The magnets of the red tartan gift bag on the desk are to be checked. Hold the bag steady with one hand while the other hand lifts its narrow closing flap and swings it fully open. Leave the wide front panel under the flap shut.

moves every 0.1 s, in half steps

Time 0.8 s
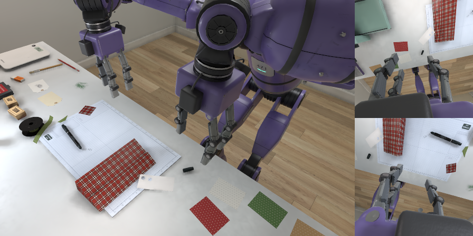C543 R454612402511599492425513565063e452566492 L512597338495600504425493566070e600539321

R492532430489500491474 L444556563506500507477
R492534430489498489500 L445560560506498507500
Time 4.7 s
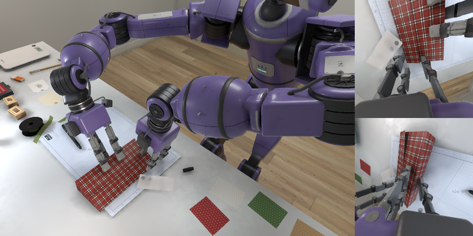C543 R454649362533590472431543558028e447593463 L485651368482597515425476562039e567564323

L502496496482500480500
L501490498480500475500
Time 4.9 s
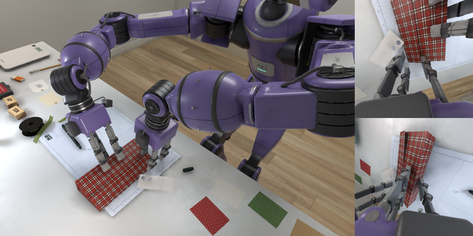C543 R454649362533590472431543558028e448593463 L485651368488599509424485563039e563561326

L504490495480500475500
L508490490482500480500
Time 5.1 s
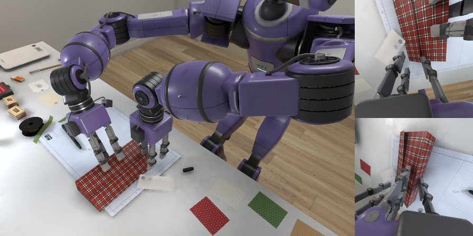C543 R454649362533590472431543558028e448593463 L485649368498600502423497564040e557559330

L514494488485500483500
L520498482488500486500
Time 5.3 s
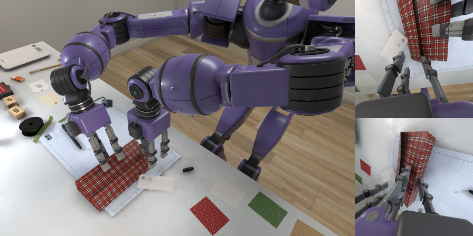C543 R454649362533590471431543558028e448593463 L486648367504600497423505564040e554557332

L526504478491500490500
L531510472495500491500
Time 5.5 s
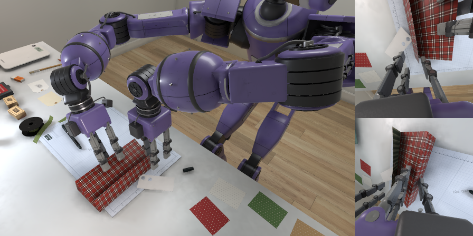C543 R454649362533590471431544558029e448593463 L489648365507600494424510564039e554557332

L525506476497500497500
L524508479e517492490
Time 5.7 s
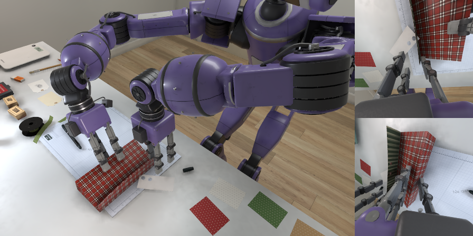C543 R454649362533590472431543558028e448593463 L492648362509599493424511564039e556556331

L520510482
L514510486
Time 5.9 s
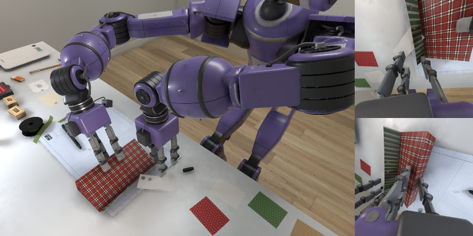C543 R454649362533590472431543558028e448593463 L494649360509599492424512564039e558556330

L508510490501500498500
L502506494
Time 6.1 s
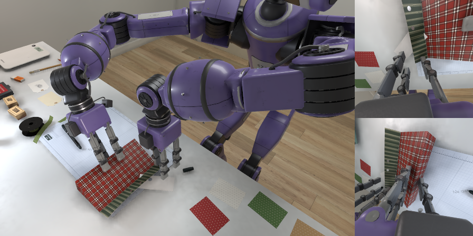C543 R454649362533590472431543558028e448593463 L495650359509599492424512564039e559556329

hold
hold
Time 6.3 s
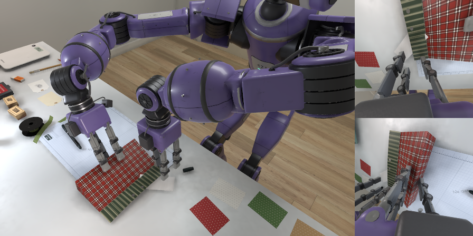C543 R454649362533590472431543558028e448593463 L495650359509599493424512564039e559556329

hold
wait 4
R498488504502500501532 L498478499500500500529
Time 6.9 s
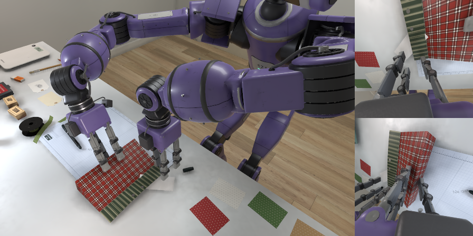C543 R454649362533590472431543558028e448593463 L495650359509599493424512564039e559556329

R496460505502500501540 L501454498500500500540
R490426509499500502540 L510430496500500500540
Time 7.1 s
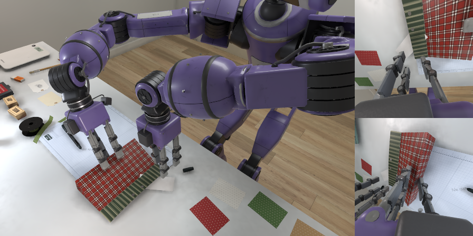C543 R453645362533590472431543558027e447591463 L495646359509599493424512564039e561554329

R482412518499498502540 L522416494500500500540
R473414523500498500540 L525416493500500500540e535450499
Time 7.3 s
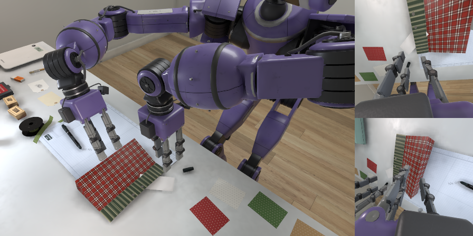C543 R452635364532590472431543558044e447587464 L497636358509599492424512564046e565549328

R470428525502500501540 L525428491500500500540
R473448523502500501540 L523446492501500498540
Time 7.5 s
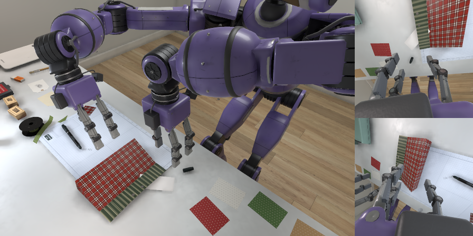C543 R448627367532590472430543558067e447584466 L500628357509599492424512564078e569544328

R480464518500500500540 L518462494501500498540
R489484511500500500540 L510482496499500497540
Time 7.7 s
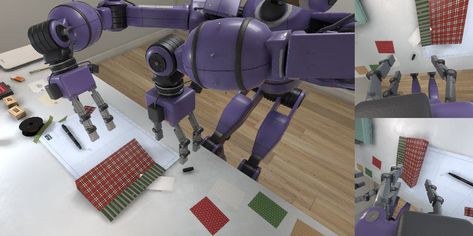C543 R446623369532591472430543558074e447582467 L502624356509599493424512564104e572542328

R497496503500500500540 L501494498
R498500499501500498538 L498500499500500500500
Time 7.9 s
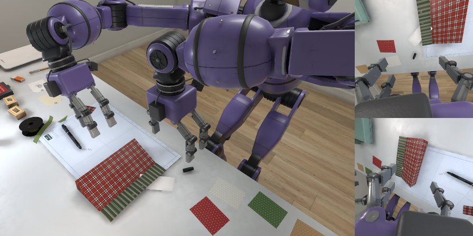C543 R446622370532591472430542558109e447582467 L502623356510599492424512564127e572542328

R501500498
R501500498500500500500
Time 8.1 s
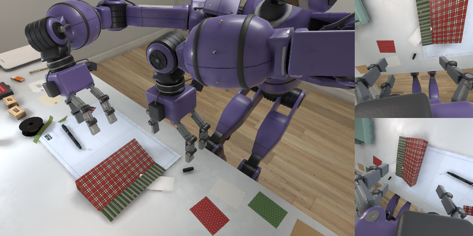C543 R445622370533590472431543558128e447582467 L502623356509599492424512564127e572542328

hold
hold
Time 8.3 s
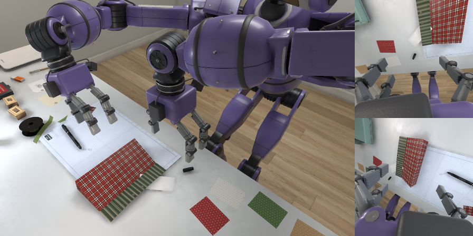C543 R445622370533590472431543558128e447582467 L502623356509599492424512564127e572542328

hold
hold
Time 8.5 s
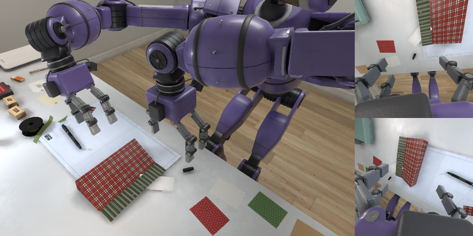C543 R445622370533590472431543558128e447582467 L502623356509599492424512564127e572542328

hold
hold
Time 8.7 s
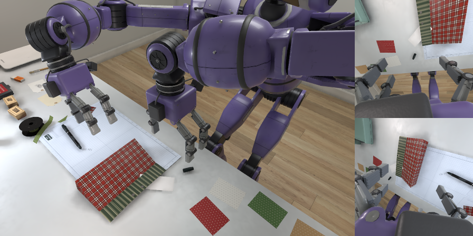C543 R445622370532590472431543558128e447582467 L502623356509599492424512564127e572542328

hold
hold
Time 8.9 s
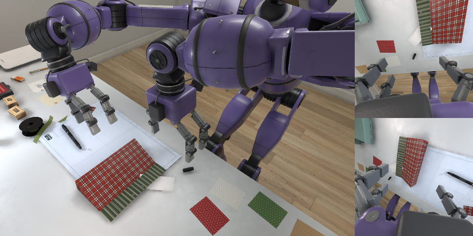C543 R445622370533590472431543558128e447582467 L502623356509599492424512564127e572542328

done
